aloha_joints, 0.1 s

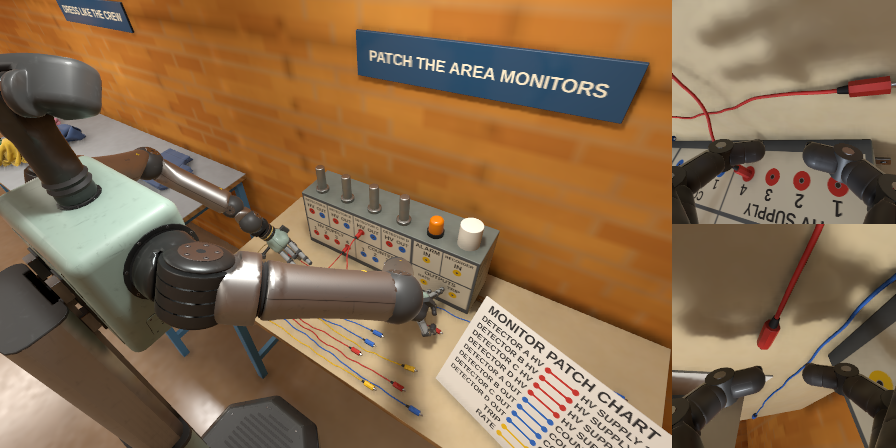R joints 60 43 -104 71 -42 -45 94, 584 -441 46, 35 -47 -81, 91 39 17, 27, tips 0 -23 129, 23 101 131, 0 21 131, -23 100 131. L joints 63 37 -113 88 -12 -18 7, 564 95 67, 41 -41 -81, 51 84 -17, 27, tips 0 23 129, 23 -103 129, 0 -21 130, -23 -103 129. Torso joints 926. Base. Camera -61 -646 1071, 56 48 -68, 59 -80 -9
[1.098, 0.646, -1.964, 1.529, -0.206, -0.307, 0.122, 0.21, 0.000, 0.023, 0.129, 0.023, -0.103, 0.129, 0.000, -0.021, 0.130, -0.023, -0.103, 0.129, 1.046, 0.743, -1.820, 1.240, -0.738, -0.792, 1.634, 0.21, 0.000, -0.023, 0.129, 0.023, 0.101, 0.131, 0.000, 0.021, 0.131, -0.023, 0.100, 0.131, 0.926, 0.000, 0.000, 0.000]

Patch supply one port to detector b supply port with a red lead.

[1.060, 0.645, -1.925, 1.591, -0.199, -0.522, 0.281, 0.21, 0.000, 0.023, 0.129, 0.023, -0.103, 0.129, 0.000, -0.022, 0.130, -0.023, -0.102, 0.129, 1.046, 0.740, -1.817, 1.234, -0.745, -0.789, 1.634, 0.21, 0.000, -0.023, 0.129, 0.023, 0.103, 0.129, 0.000, 0.022, 0.131, -0.023, 0.103, 0.127, 0.926, 0.000, 0.000, 0.000]
